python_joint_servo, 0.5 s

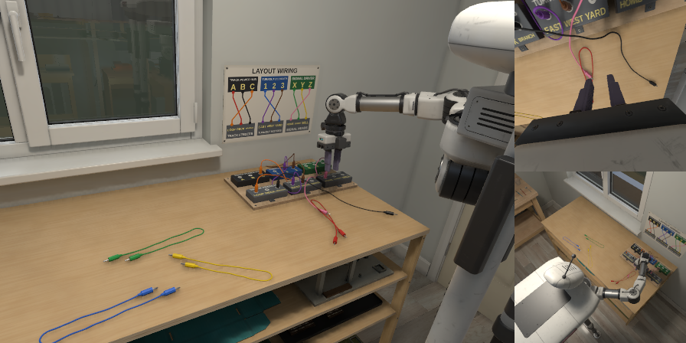R joints 59 100 -99 91 104 -86 32, 749 -132 146, -13 1 -99, -3 -100 -1, 26. Torso joints 682. Base. Camera -75 671 616, 78 -47 -41, -49 -87 7
arm.servo_j([1.029, 1.748, -1.734, 1.593, 1.822, -1.508, 0.559])
arm.gripper.move(0.026)
torso.move(0.682)
base.move(0.000, 0.000, 0.000)

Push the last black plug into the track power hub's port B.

arm.servo_j([0.971, 1.753, -1.821, 1.398, 1.846, -1.738, 0.111])
torso.move(0.681)
